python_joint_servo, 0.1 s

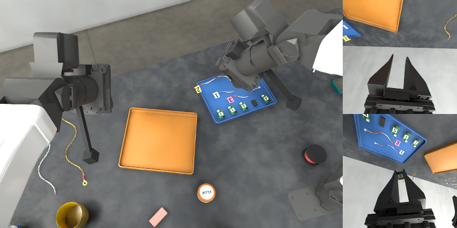R joints 30 -2 107 47 93 -17, 367 -147 129, 43 19 -88, -68 71 -18, 17. L joints 16 -10 113 41 85 0, 377 192 148, 55 -25 -80, 32 94 -7, 32. Camera 68 95 656, 44 -9 -90, -24 -97 -2
right.servo_j([0.522, -0.033, 1.865, 0.815, 1.618, -0.291])
right.gripper.move(0.017)
left.servo_j([0.281, -0.180, 1.970, 0.713, 1.481, 0.005])
left.gripper.move(0.032)

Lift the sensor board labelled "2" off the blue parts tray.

right.servo_j([0.571, -0.098, 1.946, 0.681, 1.629, -0.438])
right.gripper.move(0.012)
left.servo_j([0.331, -0.256, 2.071, 0.571, 1.469, 0.013])
